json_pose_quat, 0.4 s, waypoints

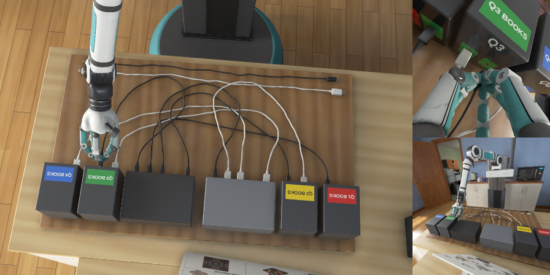R 708 -291 66, 72 -3 -69, -24 -95 -21, 6, tips 0 -10 144, 8 -3 143, 5 7 143, -4 13 145, -11 -8 145. Base. Camera 1075 31 1412, -31 -2 -95, -7 100 0
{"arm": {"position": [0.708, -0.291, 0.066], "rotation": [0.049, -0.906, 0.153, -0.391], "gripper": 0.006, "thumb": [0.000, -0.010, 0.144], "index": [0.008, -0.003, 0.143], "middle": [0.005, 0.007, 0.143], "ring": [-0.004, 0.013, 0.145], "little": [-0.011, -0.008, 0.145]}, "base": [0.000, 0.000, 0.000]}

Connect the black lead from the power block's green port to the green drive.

{"arm": {"position": [0.718, -0.291, 0.066], "rotation": [0.045, -0.906, 0.153, -0.391], "gripper": 0.000, "thumb": [0.000, -0.002, 0.138], "index": [-0.004, 0.002, 0.133], "middle": [-0.003, -0.004, 0.134], "ring": [0.004, -0.005, 0.133], "little": [0.005, 0.002, 0.133]}}
